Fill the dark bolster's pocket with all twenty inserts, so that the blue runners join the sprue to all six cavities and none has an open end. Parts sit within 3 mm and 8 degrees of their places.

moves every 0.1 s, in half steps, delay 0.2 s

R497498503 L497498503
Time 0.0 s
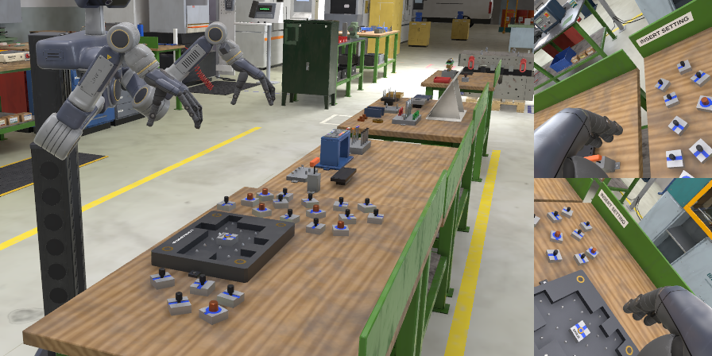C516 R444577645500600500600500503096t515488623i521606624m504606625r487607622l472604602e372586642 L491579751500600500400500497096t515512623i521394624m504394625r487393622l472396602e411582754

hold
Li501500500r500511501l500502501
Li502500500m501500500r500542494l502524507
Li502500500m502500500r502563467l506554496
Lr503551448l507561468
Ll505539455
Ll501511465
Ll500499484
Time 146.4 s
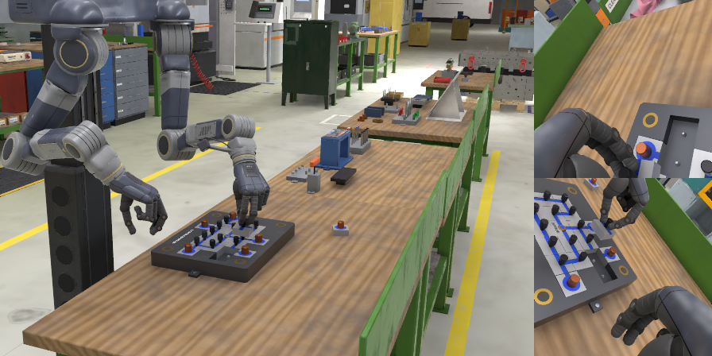C516 R432627591500600500599500514029t515525624i524569626m506569625r490540566l479539559e353596635 L486633624493600500460497592005t515464624i524445625m506443625r490458556l478458551e437605707

L485524488500506500500t499490497i499502500r500499500
L496516499
hold
L499498503498500501500
hold
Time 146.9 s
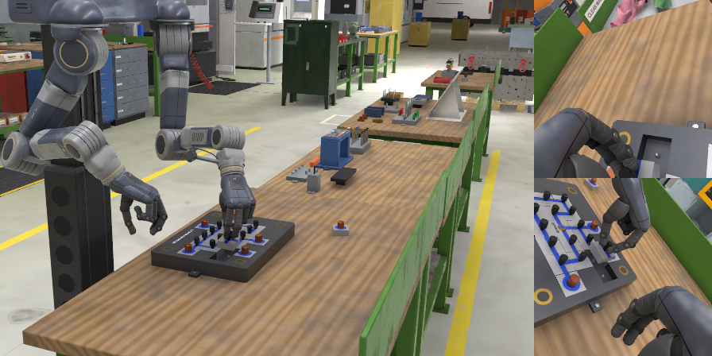C516 R432627591500600500599500514029t515525624i524569626m506569625r490540566l479539559e353596635 L480638617492600500466497594005t515464624i523445625m506443625r490457556l478458551e436605705

hold
L499496504m499508496
hold
L499504504499502503500
L499514504496506506500
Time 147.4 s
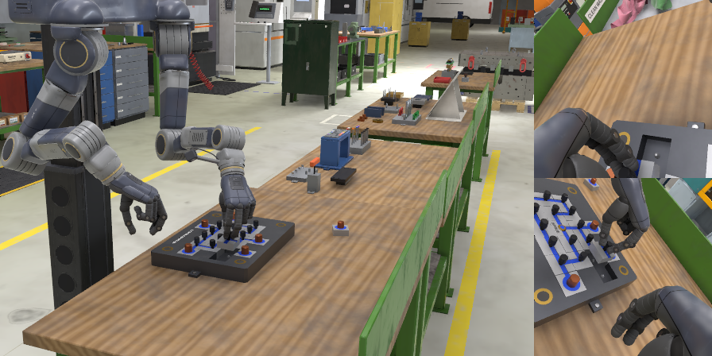C516 R432627591500600500599500514029t515525624i524569626m506569625r490540566l479539559e353596635 L480638617491600500466497594005t515464624i523445625m506443625r490457556l478458551e435605705

L500518506494508506500
L502510506
L503504503
L504500501t498491497m500508496
L502500499499500498500
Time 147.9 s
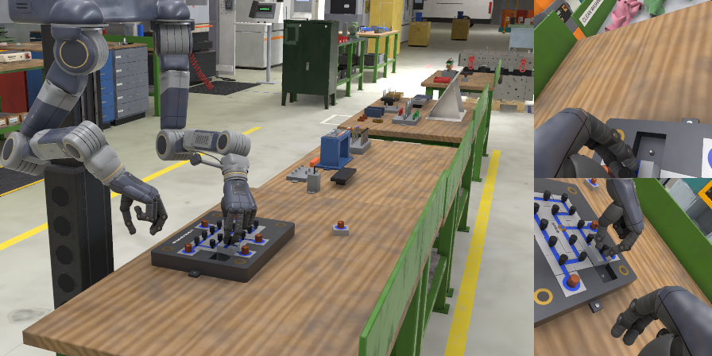C516 R432627591500600500599500514029t515525624i524569626m506569625r490540566l479539559e353596635 L480642618488599497470499595005t515464624i523445625m506443625r490457556l478458551e436605706

L499500503498500494500
L496506506497500491500
L494510508494498489500
L494512506494500489500
L494514506497500492500
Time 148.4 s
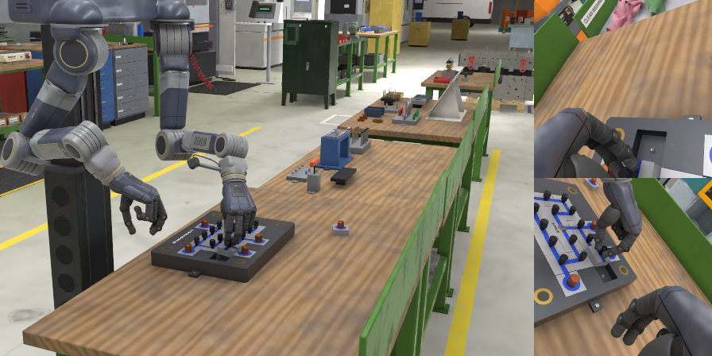C516 R432627591500600500599500514029t515525624i524569626m506569625r490540566l479539559e353596635 L480644618492600496470502595005t514464624i523445625m506443625r490457556l478458551e435606708

L495510504499500496500
L497504503
hold
hold
Lt499495498i500501499m500504498
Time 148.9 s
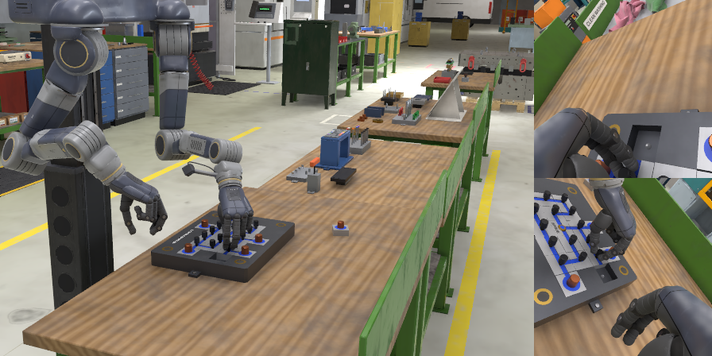C516 R432627591500600500599500514029t515525624i524569626m506569625r490540566l479539559e353596635 L479647618497600494470505595005t514465624i523445625m506443625r490457556l478458551e434606712

Lt500501500i500501500m500501500
Lt500501500i500498500m500498500
L499494503t500502500i500497500m500497500
L499480503t500503500i500495500m500496500
L504466505t500505500i500493500m500495500r500501502l500501501
L521460518499498498500t500503500r500501504l500500503
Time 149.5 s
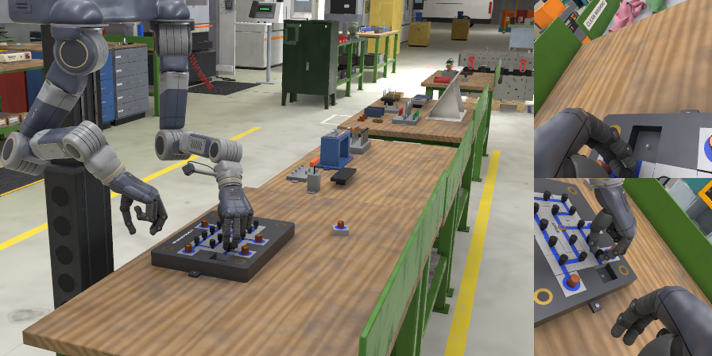C516 R432627591500600500599500514029t515525624i524569626m506569625r490540566l479539559e353596635 L479646618497600494470505595010t514467624i523443625m506441625r490457556l478458551e434606712

L544462536500496500500t501502500i500495500m500496500l501502505
L569476555502494499500t501504500i500494500m500495500r500501506l500501503
L586490568502492499500r500501505l501502504
L592496572502490499500r500501505
L594498571502490499500r500500502l501501503
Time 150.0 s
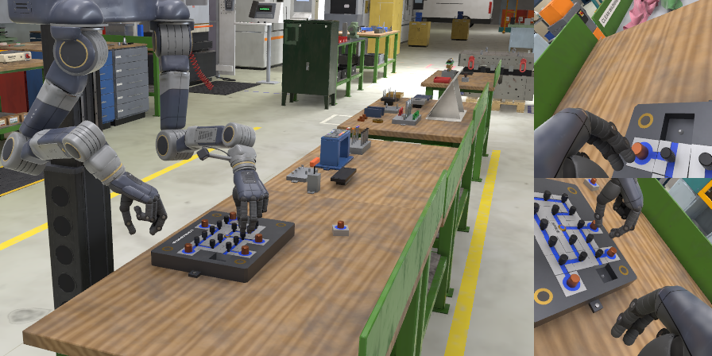C516 R432627591500600500599500514029t515525624i524569626m506569625r490540566l479539559e353596635 L491637627498600494467505594023t515472624i523434625m506434625r490459562l478460556e435606711

L594498571504490499500r500500502
L592498572504490499500r500500501e529490473
L592500572502492499500l500500501e534486469
L594500571502492499500
L594498571504490499500
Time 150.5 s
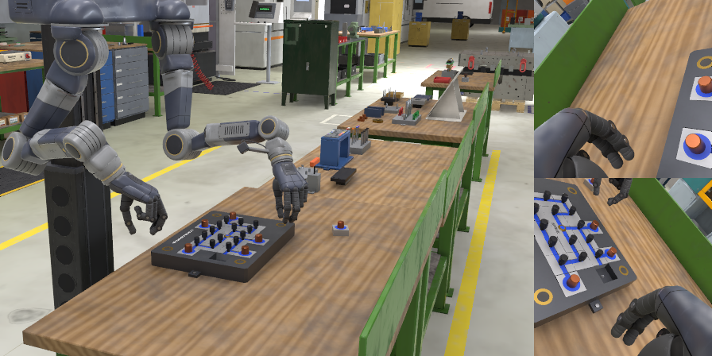C516 R432627591500600500599500514029t515525624i524569626m506569625r490540566l479539559e353596635 L517637647499600496458503591027t515474624i523432625m506432625r490460566l479461559e441605707

L592498572504490499500
L592498572501490497500
L592500570501490497500
L580508561504492499500
L563516548504492499500
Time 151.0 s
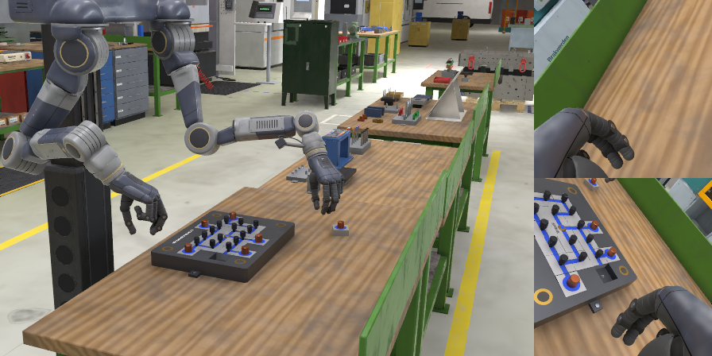C516 R432627591500600500599500514029t515525624i524569626m506569625r490540566l479539559e353596635 L543637667499600498450502587027t515474624i523432625m506432625r490460566l479461560e457599701

L538522529
L515526514501496497500
L502516506
hold
L498498501
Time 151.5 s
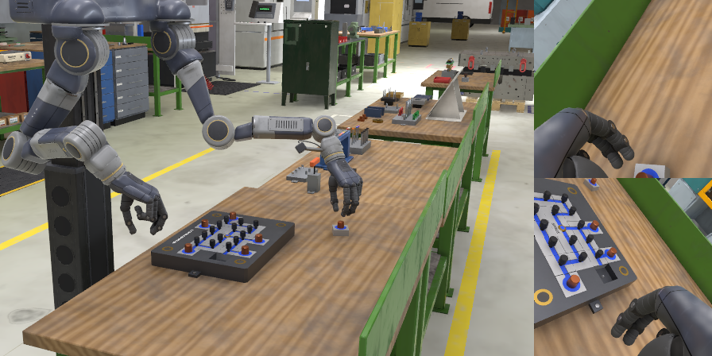C516 R432627591500600500599500514029t515525624i524569626m506569625r490540566l479539559e353596635 L555643676500600500446500584027t515474624i523432625m506432625r490460566l479461560e468595702

hold
L498502501
L498512501
L497524499t500497500i500503500m500504500
L497528499t500496500i500504500m500505500
L498528501i500504500m500505500
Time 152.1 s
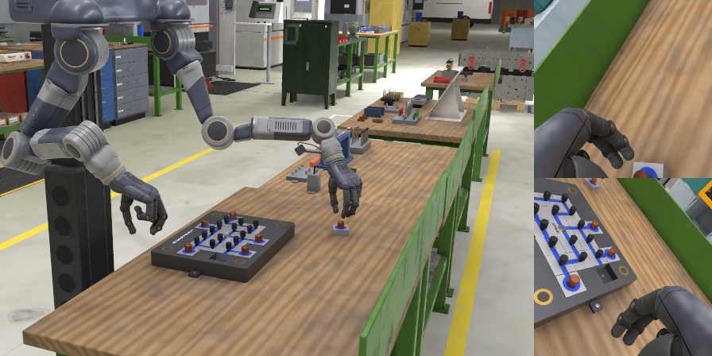C516 R432627591500600500599500514029t515525624i524569626m506569625r490540566l479539559e353596635 L555644676500600500446500584027t515474624i523432625m506432625r490460566l479461560e467595702

L499522503t500496500i500504500m500505500
L499516503i500504500m500505500
Lt500497500i500504500m500505500
L498502501t500497500i500504500m501500499
Lt500501500i500504500
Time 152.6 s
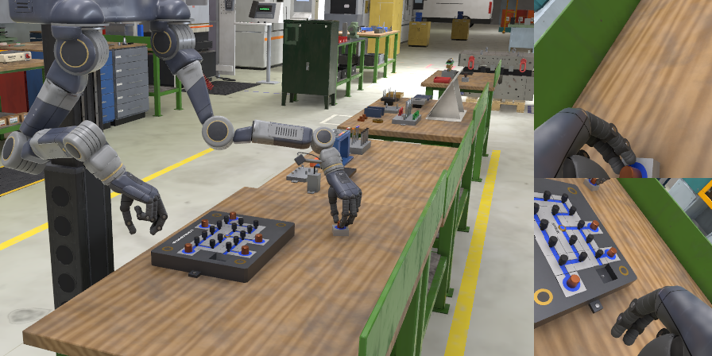C516 R432627591500600500599500514029t515525624i524569626m506569625r490540566l479539559e353596635 L555651676500600500446500584015t515469624i524438625m506439626r490460566l479461560e467595703

Lm500499500
Lt500496499i500501499m500504499r500500499
Lt501490498i499502499m499506499r500500497l501499498
Lt501493498i500500499m500504499l501500497
Lt500493498i500501499r500500497l501500497
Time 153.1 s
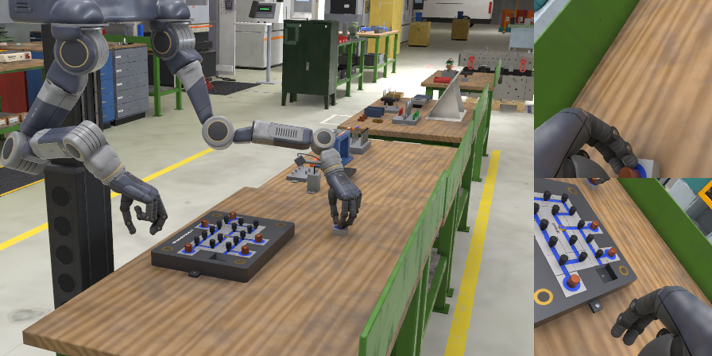C516 R432627591500600500599500514029t515525624i524569626m506569625r490540566l479539559e353596635 L555651675500600500446500584014t515470624i524442625m506440625r490460566l479461560e468595703

L498496501t500492498i499503499m500504498r500500497l500500497
L498480501r500500497
L497458499r500500497l500499498
L492434494498502501500t500491498m500505498r500500497l501499498e499494485
L481422487499504503500t501490497i500504499m500506498l501499498
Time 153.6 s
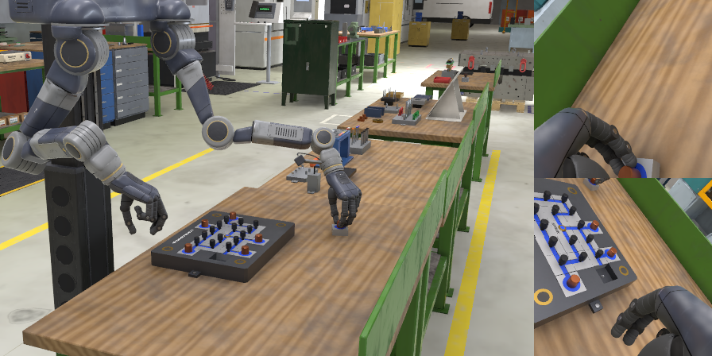C516 R432627591500600500599500514029t515525624i524569626m506569625r490540566l479539559e353596635 L555650676500600500446500584012t515468624i523441625m506441625r490460561l479461555e467595703

L454430465497508503500t501489497r500499497l500499498
L427450442497510503500m499507497
L410474429497510503500l500499498
L406490424495510504500t500490497r500499499l500499499
L406498424495510504500
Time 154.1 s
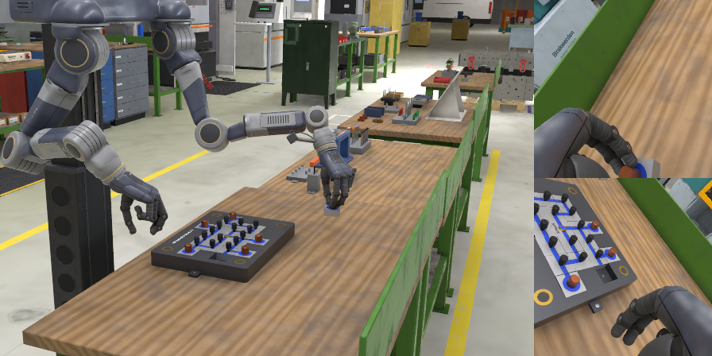C516 R432627591500600500599500514029t515525624i524569626m506569625r490540566l479539559e353595635 L546634668499600498450501587011t516467624i524441625m506440626r490459557l479459552e462597700

L406498424497510503500
L406498424497510503500r499499499
L407498426495510504500
L407498426495508504500e463508504
L406498424495510504500
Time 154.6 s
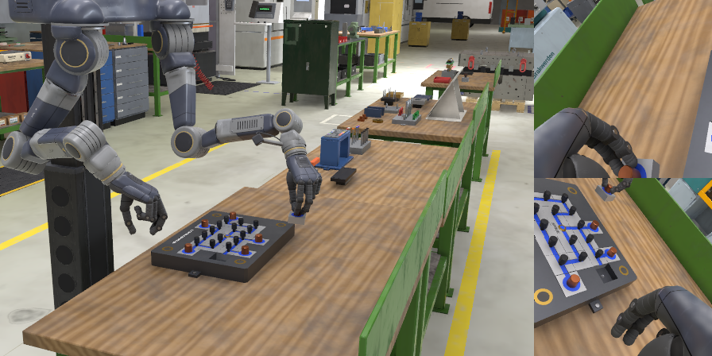C516 R432627591500600500599500514029t515525624i524569626m506569625r490540566l479539559e353596635 L521633646496600495458502591011t516467624i524441625m506441626r490458556l478458551e447602702

L406498424495510504500
L407498426498510505500
L407496426498510505500
L410498427495510504500
L422506438495508504500
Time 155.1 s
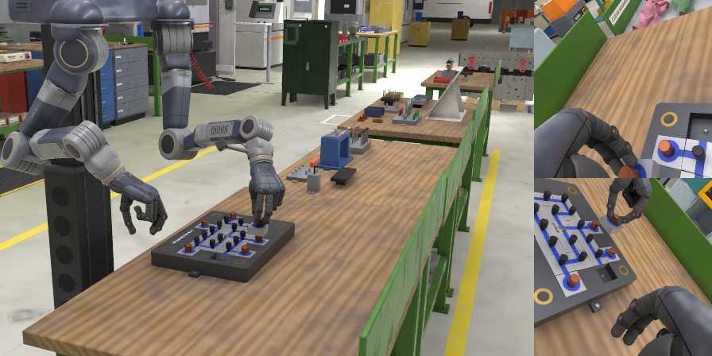C516 R432627591500600500599500514029t515525624i524569626m506569625r490540566l479539559e353596635 L495633624491599493467504594011t515467624i524441625m506441626r490457556l478458551e439604704

L436514450497508503500
L461522471497506503500
L483526489498504501500
L496518501498502501500
hold
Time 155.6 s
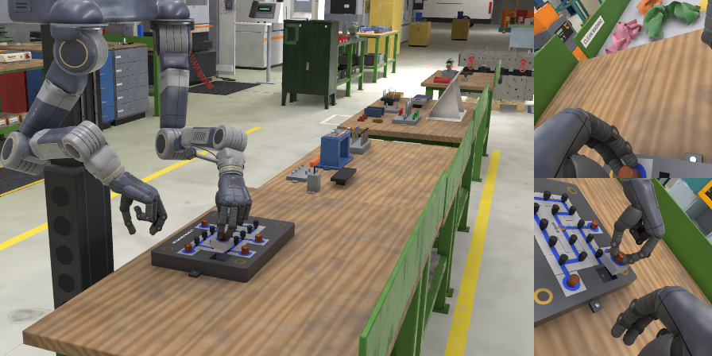C516 R432627591500600500599500514029t515525624i524569626m506569625r490540566l479539559e353596635 L476636608487599491474506596011t515467624i524441625m506441626r490457556l478458551e436604702

hold
hold
hold
hold
hold
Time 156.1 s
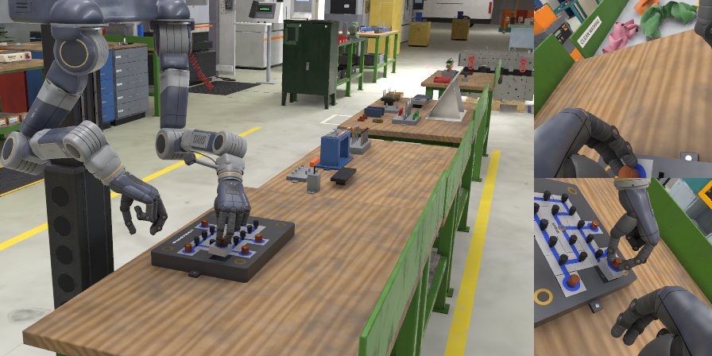C516 R432627591500600500599500514029t515525624i524569626m506569625r490540566l479539559e353596635 L476639608487599490475506597011t515467624i524442625m506441626r490457556l478458551e436604702

L501496504
hold
hold
hold
L499506503503502501500
L499516503503504503500
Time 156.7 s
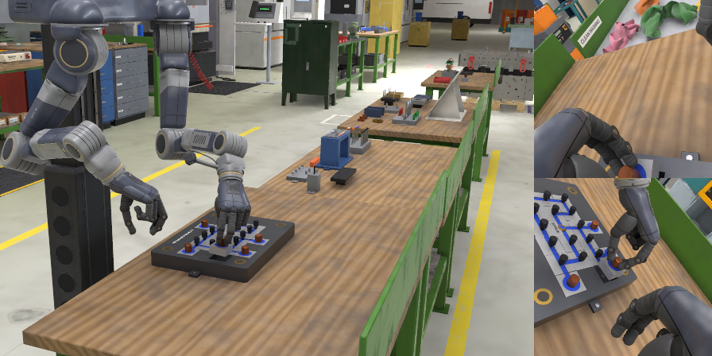C516 R432627591500600500599500514029t515525624i524569626m506569625r490540566l479539559e353596635 L476639608487599490475506597011t515467624i524442625m506441626r490457556l478458551e436604702

L499514503
L501506504500500500500
L504502505
L506500506
L502502506502500495500
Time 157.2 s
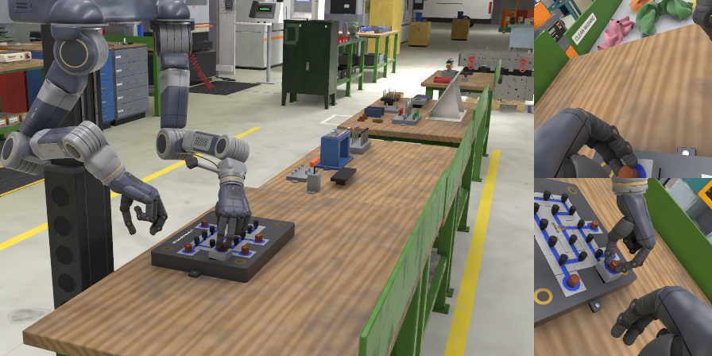C516 R432627591500600500599500514029t515525624i524569626m506569625r490540566l479539559e353596635 L476642608485599492476504597011t515467624i524442625m506441626r490457556l478458551e437603702

L496506501505500490500
L491510499506500485500
L489512498507500483500
L491512499506500485500
L494516500504500492500
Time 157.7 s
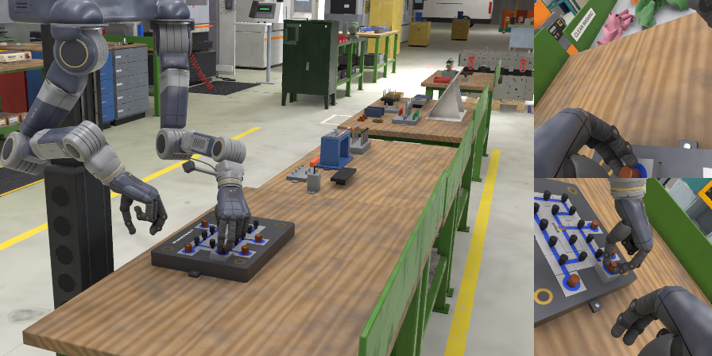C516 R432627591500600500599500514029t515525624i524569626m506569625r490540566l479539559e353596635 L476644608492600495476503597010t515467624i524442625m506441625r490457556l478458551e436604702

L496508501
hold
hold
hold
Lt499495499i499501500m500503499
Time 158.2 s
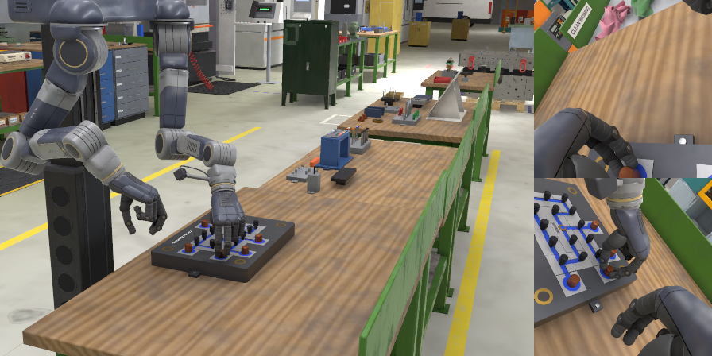C516 R432627591500600500599500514029t515525624i524569626m506569625r490540566l479539559e353596635 L475647608499600498476502597010t515467624i524442625m505442625r490457556l478458551e435604702

Lt500499500i500500501m500501500
Lt500501500i500498500m500498500
L499496503t500502500i500497500m500497500
L499484503t500504499i500496499m500496500
L500468506t500505500i500494500m500494500r500501502l500501501
L502452525t500503500r501503503l500500503
L503446547499502498500t500502500i500495500m501495500r500502506l500501504e491508522
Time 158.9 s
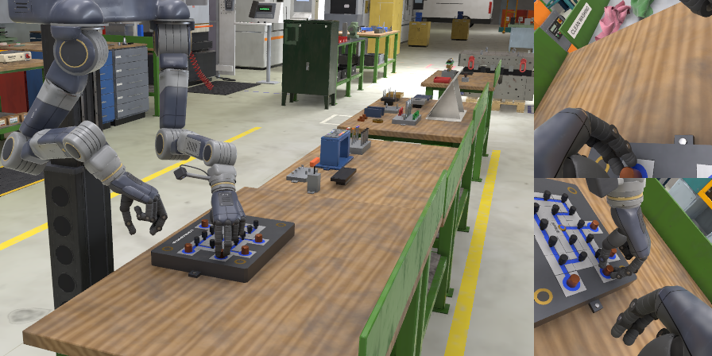C516 R432627591500600500599500514029t515525624i524569626m506569625r490540566l479539559e353596635 L475645608499600498477501597016t515470624i524439625m505439625r490457556l478458551e435604702

L508454578500504500500t500502500i500496500m501496500r500501504
L509466601r500500503l501502505
L513472612502502499500t500502500r500500502l501502503
L513474614502504499500i500499500r500500502l501501503
L513474612r500500502
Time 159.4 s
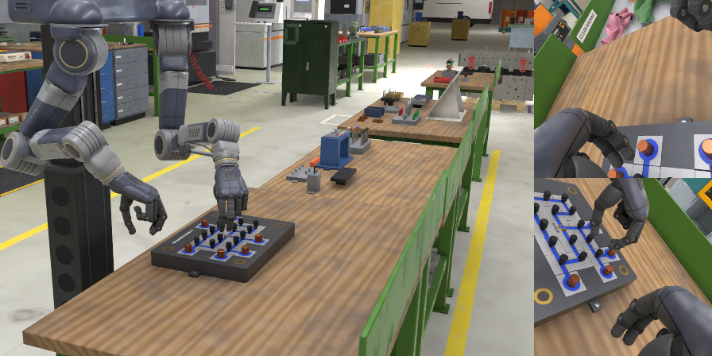C516 R432627591500600500599500514029t515525624i524569626m506569625r490540566l479539559e353596635 L477634623499600498478502598028t515475624i524432625m506432625r490460562l478460556e434606712

L513474612502504499500r500500502
L513476612502504499500r500500502l500500501
L511476613503504501500
L511476613503504501500
L512476610502504499500
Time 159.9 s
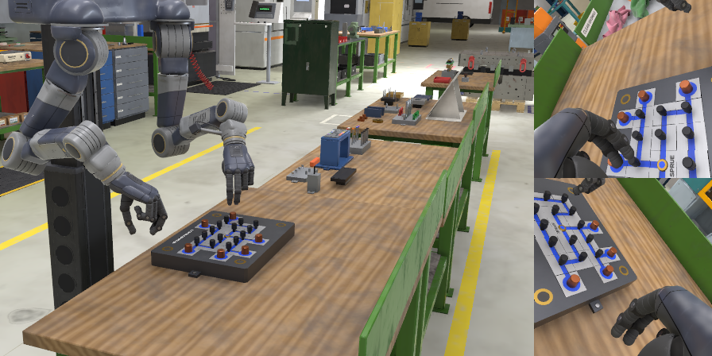C516 R432627591500600500599500514029t515525624i524569626m506569625r490540566l479539559e353596635 L480626654500600499481501598029t515476624i524431625m506431625r490460565l479461559e429607730

L512478597500504500500
L509482582
L506488561503502501500
L503492541e500500500
L503494520
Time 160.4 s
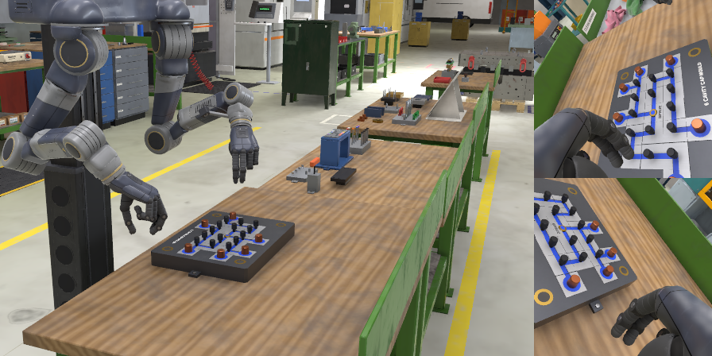C516 R432627591500600500599500514029t515525624i524569626m506569625r490540566l479539559e353596635 L483620681500600499485501599030t515476624i524431625m506431625r490460566l479461560e422606737

hold
hold
hold
hold
hold
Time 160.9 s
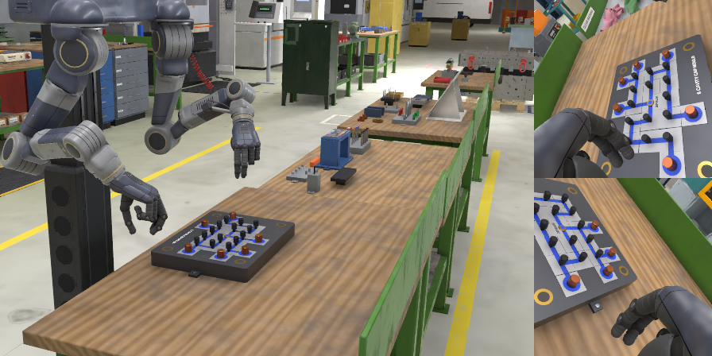C516 R432627591500600500599500514029t515525624i524569626m506569625r490540566l479539559e353596635 L484619686500600500485500599030t515476624i524431625m506431625r490460566l479461560e422606737

L497502499
hold
hold
hold
hold
hold
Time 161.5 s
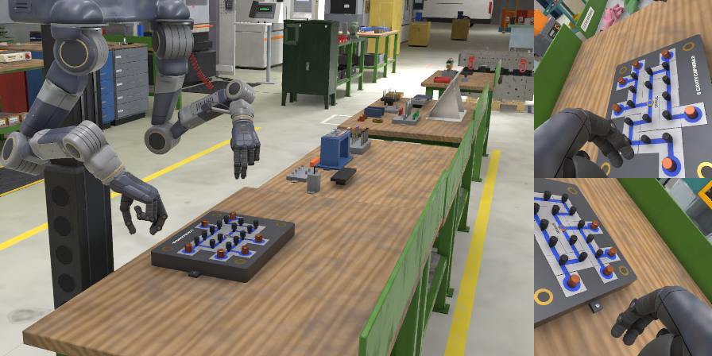C516 R432627591500600500599500514029t515525624i524569626m506569625r490540566l479539559e353596635 L484619686500600500485500599030t515476624i524431625m506431625r490460566l479461560e422606737

hold
hold
hold
hold
hold
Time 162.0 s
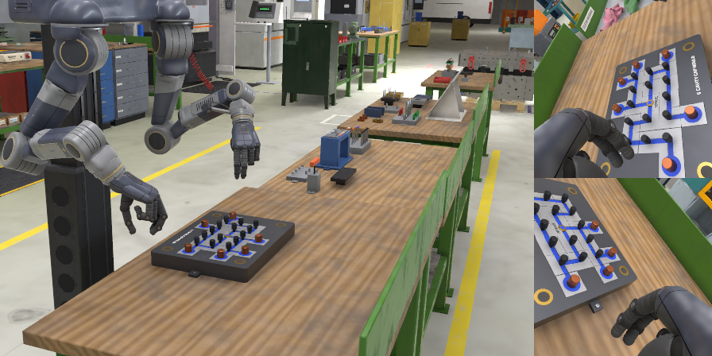C516 R432627591500600500599500514029t515525624i524569626m506569625r490540566l479539559e353596635 L484619686500600500485500599030t515476624i524431625m506431625r490460566l479461560e422606737

done
